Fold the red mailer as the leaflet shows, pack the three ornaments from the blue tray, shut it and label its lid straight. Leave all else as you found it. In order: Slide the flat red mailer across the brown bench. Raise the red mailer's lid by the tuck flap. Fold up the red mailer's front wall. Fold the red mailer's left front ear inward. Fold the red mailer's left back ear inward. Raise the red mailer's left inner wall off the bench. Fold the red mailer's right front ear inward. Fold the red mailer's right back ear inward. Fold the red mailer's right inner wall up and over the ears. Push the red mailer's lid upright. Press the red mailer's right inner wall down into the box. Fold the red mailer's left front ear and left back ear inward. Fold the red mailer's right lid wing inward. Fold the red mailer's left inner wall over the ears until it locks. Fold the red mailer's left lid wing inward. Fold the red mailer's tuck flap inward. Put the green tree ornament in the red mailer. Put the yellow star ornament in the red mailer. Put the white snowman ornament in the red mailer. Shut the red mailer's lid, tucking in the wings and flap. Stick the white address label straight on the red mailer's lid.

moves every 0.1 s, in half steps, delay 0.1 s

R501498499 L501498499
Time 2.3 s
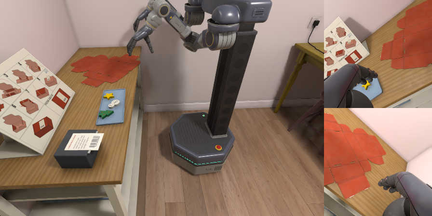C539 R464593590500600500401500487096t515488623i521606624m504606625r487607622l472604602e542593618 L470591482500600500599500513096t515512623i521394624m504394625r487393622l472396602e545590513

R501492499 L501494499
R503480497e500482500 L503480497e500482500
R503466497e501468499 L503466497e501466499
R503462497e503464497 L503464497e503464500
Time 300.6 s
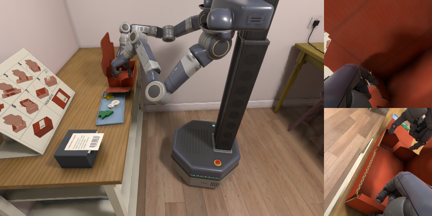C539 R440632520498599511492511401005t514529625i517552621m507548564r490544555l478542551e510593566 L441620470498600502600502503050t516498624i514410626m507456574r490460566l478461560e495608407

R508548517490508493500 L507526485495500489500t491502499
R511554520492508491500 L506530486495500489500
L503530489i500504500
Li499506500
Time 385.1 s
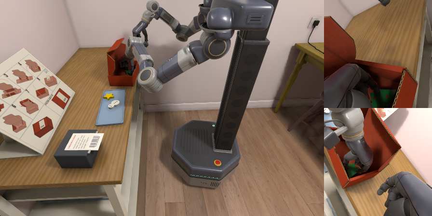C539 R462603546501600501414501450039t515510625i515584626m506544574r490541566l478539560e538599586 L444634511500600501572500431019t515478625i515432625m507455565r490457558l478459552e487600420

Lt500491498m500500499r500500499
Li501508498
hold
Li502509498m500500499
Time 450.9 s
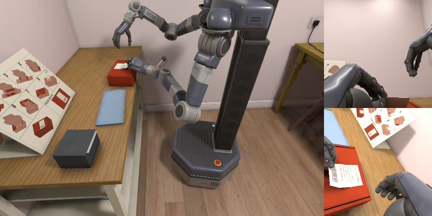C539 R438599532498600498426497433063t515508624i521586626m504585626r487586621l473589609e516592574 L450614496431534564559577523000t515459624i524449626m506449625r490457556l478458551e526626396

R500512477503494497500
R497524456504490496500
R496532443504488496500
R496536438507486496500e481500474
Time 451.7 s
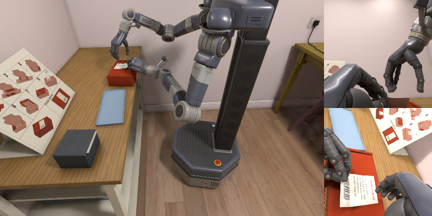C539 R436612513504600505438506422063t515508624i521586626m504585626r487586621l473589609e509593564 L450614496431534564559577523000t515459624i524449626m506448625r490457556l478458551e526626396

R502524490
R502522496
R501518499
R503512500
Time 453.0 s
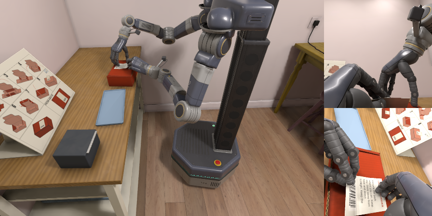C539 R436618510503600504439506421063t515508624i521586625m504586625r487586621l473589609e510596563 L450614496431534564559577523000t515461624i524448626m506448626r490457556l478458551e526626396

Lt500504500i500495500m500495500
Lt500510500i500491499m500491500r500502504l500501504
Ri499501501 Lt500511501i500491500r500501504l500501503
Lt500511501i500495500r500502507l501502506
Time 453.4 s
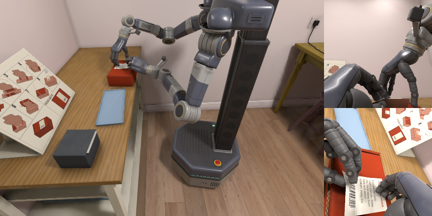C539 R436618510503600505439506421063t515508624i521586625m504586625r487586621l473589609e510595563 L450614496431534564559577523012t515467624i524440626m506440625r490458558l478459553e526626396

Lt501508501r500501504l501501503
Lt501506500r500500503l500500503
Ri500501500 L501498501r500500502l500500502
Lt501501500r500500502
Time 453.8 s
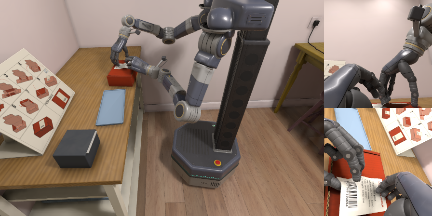C539 R436618510503600504439505421063t515508624i521586626m504586625r487586621l473589609e510595563 L450614496431534564559577523024t515476624i524437626m507437626r490459563l478460557e526626396

Rm501501501 L501496499t500494500r500500502
L501496499t500493500r500500502l501500501
L507498499
Ri500501500 L516498499
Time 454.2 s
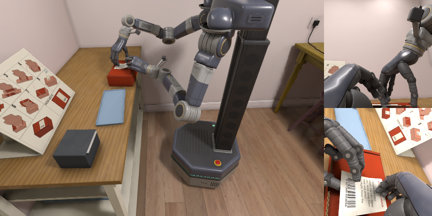C539 R436618510503600504439505421063t515508624i521586625m504586625r487586621l473589609e510595563 L451613496431534564559577523019t515471624i524437626m507437626r490459566l479461559e526626396

L523498498
L527498496
L527498494
Rm500500501 L529496489
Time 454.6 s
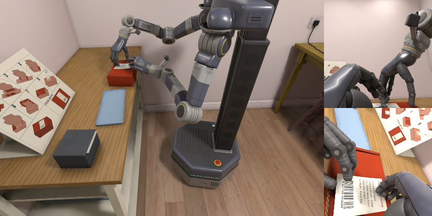C539 R436618510503600504439505421063t515508624i521586625m504586625r487586621l473589609e510595563 L456613496431534564559577523018t515470624i524437626m507437626r490459566l479461559e528626394

Ri501501500 L529492475
Rm499500501 L526482458
L522470445
Ri500499500 L520460437
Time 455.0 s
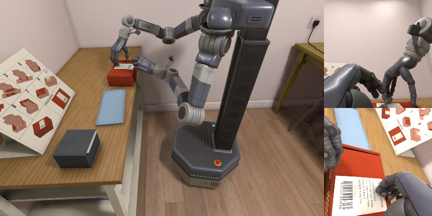C539 R436617510503600504439505421063t515508624i522587625m504586625r487586621l473589609e510595563 L461610489431534564559577523018t515470624i524437626m507437626r490459566l479461559e529621385

Rm500501500 L517454431
R503506503 L516452432
L512460447
Ri499500500 L508470462
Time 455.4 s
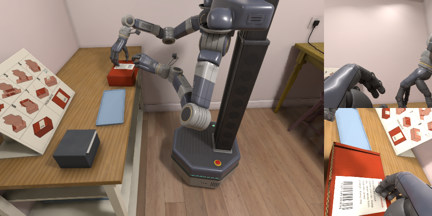C539 R436618510503600504439505421063t515508624i522586625m504586625r487586621l473589609e510596563 L465600474431534564559577523018t515470624i524437626m507437626r490459566l479461559e532610370

L505484482
hold
Ri499499500 L501500501
hold
hold
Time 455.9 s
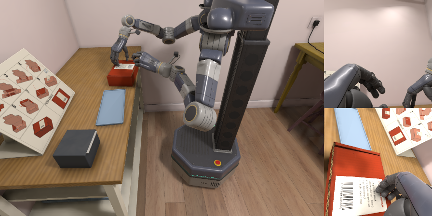C539 R436618510503600504439505421063t515508624i521586625m504586625r487586621l473589609e510596563 L466598471431534564559577523018t515470624i524437626m507437626r490459566l479461559e533608368

hold
Rm500501501
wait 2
R504492502t500508500i500491500m500492500r500491500l500493500 Lt500508500i500492500m500491500
R506480497t500512500i500488500m500488500r500488500l500490500 Lt500517500i500483500m500483500
R512480483496500504500t500511500i501488500m500488500r500488500l500490499 L501498501t500517500i500483500m500483500
R520490472491500508500t500509500i500495500m500495500r500495500l500491499
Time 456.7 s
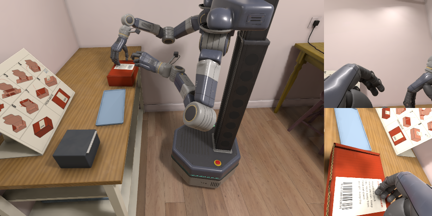C539 R436615510503600505439506421045t515517625i521576625m504577625r487577621l473580609e510595563 L466598471431534564559577523041t515481624i524425626m507425626r490459566l479461559e533608368

R522504471491500505500t500503500i500496500m500496500r500496500l500495500 Li500496499
R518516475493500504500t500503500l500497500
R512524486496500504500t501503499i500496499m500497499
R506524497t500501500i500499500m500499500
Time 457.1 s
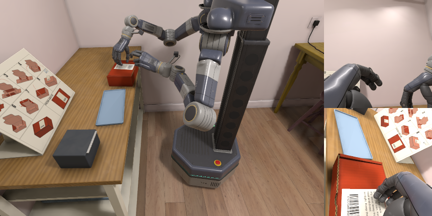C539 R440617503499600498439498421034t515522625i521571625m504571625r487572621l473574609e513601563 L466597471431534564559577523055t515488624i524418625m507418626r490459566l479461559e533608368

R503514500
hold
R503500500
R503490503
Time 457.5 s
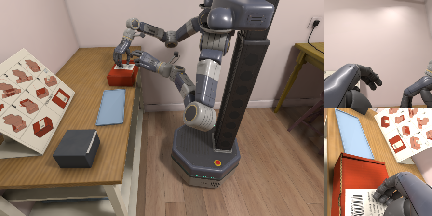C539 R440619503498600498439498421032t515524624i521570625m504571625r487571621l473573609e514602563 L466597471431534564559577523055t515488624i524418625m507418626r490459566l479461559e533608368

R513482510
R524480519e511498520 L503498500
R528494523
R525508523
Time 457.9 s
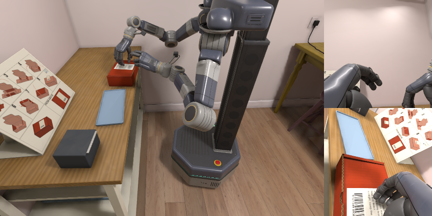C539 R443616506498600498439498421033t515523625i521570625m504571625r487571621l473573609e516602566 L466598471431534564559577523055t515488624i524418625m507418626r490459566l479461559e533608368

R517518514
R507522504
R503516500
hold
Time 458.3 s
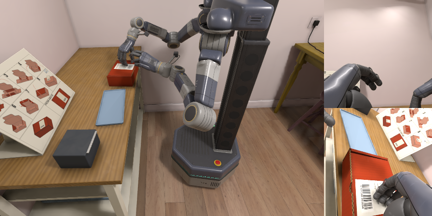C539 R446619509498600498439497421033t515523624i521570625m504570625r487571621l473573609e519605567 L466597471431534564559577523055t515488624i524418625m507418626r490459566l479461559e533608368

R501502501
R503492497
R510484487
R519480479
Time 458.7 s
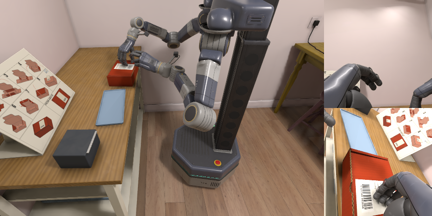C539 R446618508498600498439498421033t515523625i521570625m504571625r487571621l473573609e518604566 L465598471431534564559577523055t515488624i524418625m507418626r490459566l479461559e533608368

R522492476
R520506475
R514518483
R506522494
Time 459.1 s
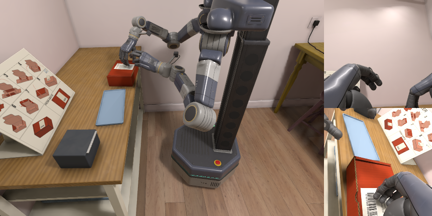C539 R450618503498600498439498421033t515523625i521570625m504571625r487571621l473573609e519606565 L466598471431534564559577523055t515488624i524418625m507418626r490459566l479461559e533608368

R503516500
R501512501
hold
Rt501500500
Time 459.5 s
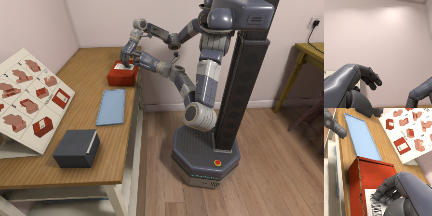C539 R451619503498600498439497421033t514523624i521570625m504570625r487571621l473573609e519606565 L466598471431534564559577523055t515488624i524418625m507418626r490459566l479461559e533608368

R501512501
Ri500501500
hold
Rt501501500
R501510501
R497498500
R490488501
R480486502
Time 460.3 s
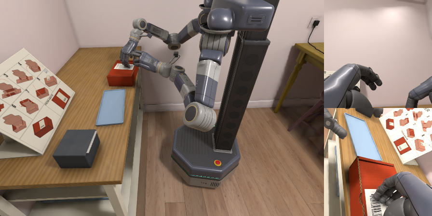C539 R450619503498600499439498421033t515523624i521571625m504571625r487571621l473573609e518605565 L466598471431534564559577523055t515488624i524418625m507418626r490459566l479461559e533608368

R477494502
R484510501
R492520500e503502500
R497516500
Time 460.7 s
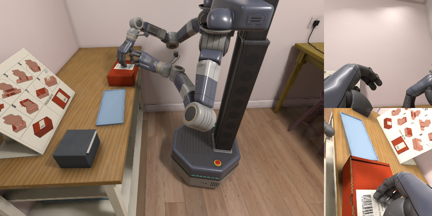C539 R446619503498600498439497421033t515523624i521571625m504570625r487571621l473573609e517604564 L466598471431534564559577523055t515488624i524418625m507418626r490459566l479461559e533608368

R500516503t499501500
hold
hold
Rt498501500i500499500
hold
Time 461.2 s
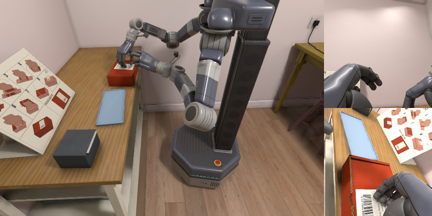C539 R445619503498600498439498421033t516522624i521571625m504570625r487571621l473573609e516604564 L466598471431534564559577523055t515488624i524418625m507418626r490459566l479461559e533608368

hold
R501494501t497491500i500510500m500511500r500509500l500507500
R500474503t497484500i500516499m500514500r500512500l500510500
R500452514t499487500i500513500m500515500r500511500
R502440528t501494500i500505500m500506500
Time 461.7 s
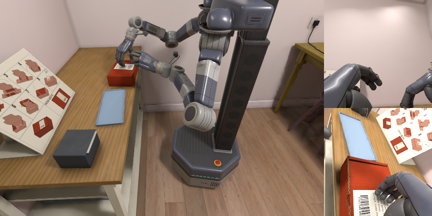C539 R445614504499600498439498421059t513510624i521585625m504584625r487582621l473582609e515601565 L465598471431534564559577523055t515488624i524418625m507418626r490459566l479461559e533608368

R500440555t502500500m500501500l500502500
R495446579t501501500i500498500m500498500l500502500
R495448590i500499500l500502500e508466537
R497450589l500502500e506462535
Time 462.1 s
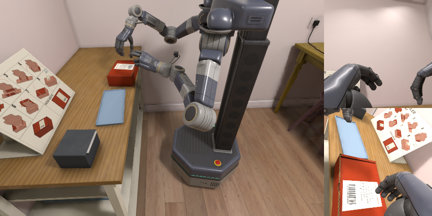C539 R444601520498600498439497421060t515510624i521584625m504584625r487584621l473585609e515594571 L466598471431534564559577523055t515488624i524418625m507418626r490459566l479461559e533608368

R497458572
R497470552
R499484528
hold
